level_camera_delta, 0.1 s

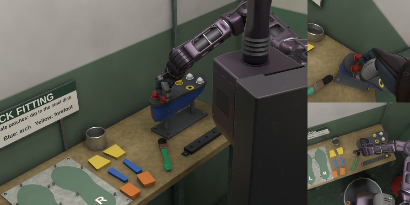R -4 799 1396, 0 100 0, -51 0 86, 8, tips 10 25 104, 16 53 105, 5 38 53, -8 37 47, -18 35 43. Base. Camera 959, -2 50 86, 100 5 0

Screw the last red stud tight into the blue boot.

R501500500500506500492t511521492i501480492m500500501r500500500l500500500 B500500500
